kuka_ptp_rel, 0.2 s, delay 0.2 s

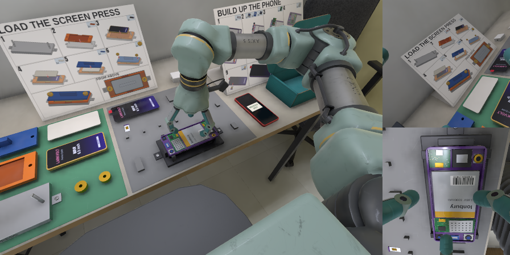R joints 90 47 -82 124 -127 115 70, 419 -196 876, 6 3 -100, -85 52 -3, 73, tips 0 -45 147, 39 23 146, -38 22 147. L joints 22 83 -20 126 -75 11 -115, 503 277 1047, 75 -66 -6, -66 -75 -1, 142, tips 0 82 147, 71 -41 147, -71 -41 147. Torso joints 251. Base. Head -27 49. Camera 94 -34 1283, 58 -30 -76, -45 -89 0

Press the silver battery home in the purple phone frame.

R: PTP_REL {A1 -2.36, A2 1.85, A3 1.66, A4 2.92, A5 -3.03, A6 -4.11, A7 2.47}
R: GRIP(73.4)
L: PTP_REL {A1 -0.06, A2 -0.03, A3 0.07, A4 -0.03, A5 0.09, A6 0.04, A7 -0.12}
